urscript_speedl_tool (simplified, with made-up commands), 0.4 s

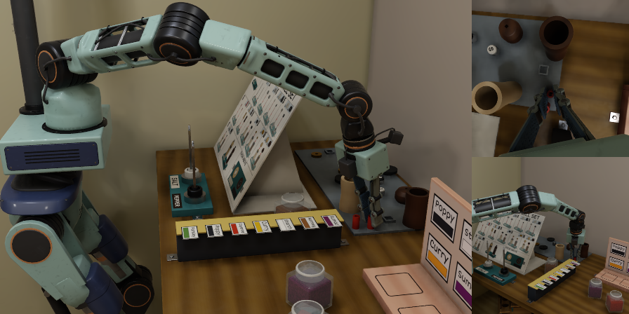R 292 559 1081, 24 96 13, 51 -1 -86, 15. Base. Camera 599, 0 36 93, 100 1 0

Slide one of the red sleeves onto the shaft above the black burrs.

speedl(in_tool([0.039, -0.002, -0.149, 0.03, 0.00, -0.10]), a=5)
rq_move(237)
set_base([0.000, 0.000, 0.000])
